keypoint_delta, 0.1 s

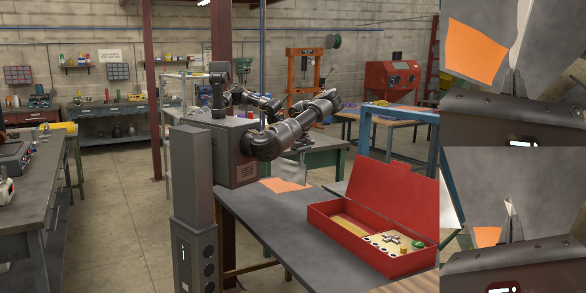R 412 537 1725, 0 100 0, -80 0 -60, 2. L 300 537 1870, 0 100 1, -80 0 -60, 3. Base. Camera 773, -1 25 97, 100 3 0

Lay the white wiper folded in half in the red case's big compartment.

R500500499503500503496500498 L500500499496500498503499504 B500500429
